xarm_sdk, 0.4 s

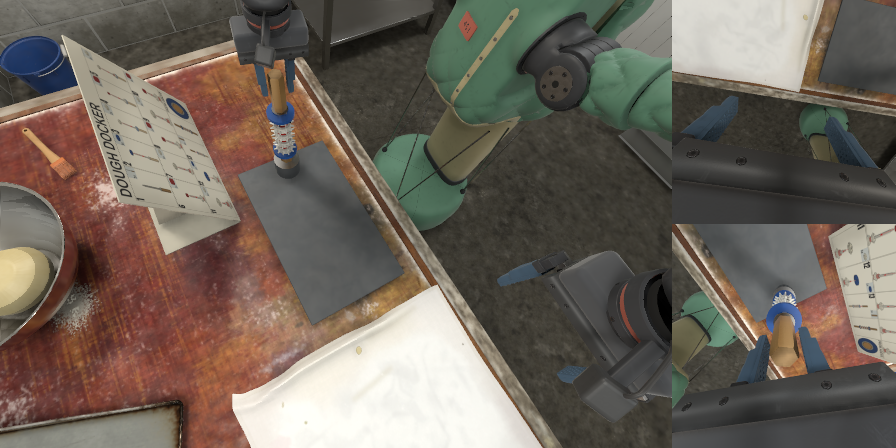R 738 72 302, 0 0 -100, 99 -17 0, 37. L 604 605 379, 0 0 -100, 0 -100 0, 110. Camera 858 502 737, -22 -29 -93, -90 43 8
right.set_servo_cartesian([737.7, 72.3, 302.3, 179.9, 0.1, 80.2])
right.set_gripper_position(289)
left.set_servo_cartesian([604.2, 605.0, 379.1, 179.9, 0.1, 0.0])
left.set_gripper_position(850)

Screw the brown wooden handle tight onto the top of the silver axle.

right.set_servo_cartesian([738.0, 71.6, 301.5, 180.0, 0.1, 134.6])
left.set_servo_cartesian([604.3, 604.6, 379.6, 179.9, 0.1, 0.1])
